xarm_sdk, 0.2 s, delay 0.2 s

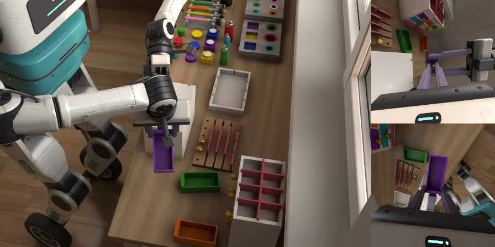R 491 -102 181, -19 32 -93, -87 -49 0, 49. L 481 -85 189, 43 -79 -44, 22 -38 90, 15. Base. Camera 871 -745 1090, -28 58 -76, 90 44 0
right.set_servo_cartesian([491.0, -102.2, 180.9, 179.9, 22.0, -60.4])
right.set_gripper_position(328)
left.set_servo_cartesian([481.4, -85.1, 188.5, 115.9, 0.6, 29.2])
left.set_gripper_position(97)
base.move(0.0, 0.0, 0.0)

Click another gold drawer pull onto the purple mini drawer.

right.set_servo_cartesian([491.2, -102.4, 181.3, 180.0, 22.1, -60.3])
right.set_gripper_position(261)
left.set_servo_cartesian([480.6, -83.5, 190.0, 115.9, 0.7, 29.1])
left.set_gripper_position(163)
base.move(-0.2, 0.0, 0.0)
